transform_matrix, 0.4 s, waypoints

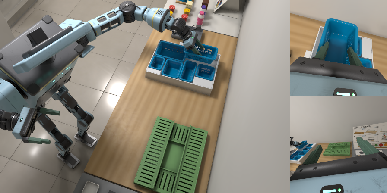R 433 -256 396, 88 47 -7, 47 -88 2, 110. L 643 657 148, 72 17 -67, 24 -97 1, 59. Base. Camera 961 -455 1258, -30 48 -82, 83 55 2
right matrix: 0.053 0.467 0.882 0.433 0.049 -0.884 0.465 -0.256 0.997 0.018 -0.070 0.396; gripper: 0.110
left matrix: 0.649 0.243 0.721 0.643 0.172 -0.970 0.172 0.657 0.741 0.012 -0.671 0.148; gripper: 0.059
base: 0.000 0.000 0.000

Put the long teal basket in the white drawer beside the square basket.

right matrix: 0.053 0.467 0.882 0.433 0.048 -0.884 0.465 -0.256 0.997 0.018 -0.069 0.397
left matrix: 0.647 0.241 0.724 0.651 0.167 -0.970 0.175 0.696 0.744 0.008 -0.668 0.126; gripper: 0.061
